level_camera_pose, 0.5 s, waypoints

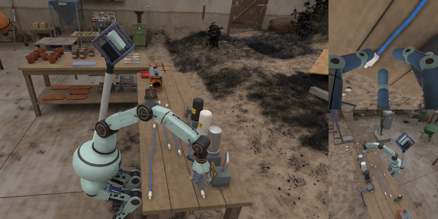R 243 950 869, 11 99 -3, 96 -10 26, 33, tips 0 -25 147, 22 12 146, -22 12 146. Base. Camera 1015, 2 50 87, 100 -4 0
R561737467511599497596490526033t500500500i500500500m500500500 B500500500

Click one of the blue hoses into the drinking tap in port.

R563739464512599495598489513034
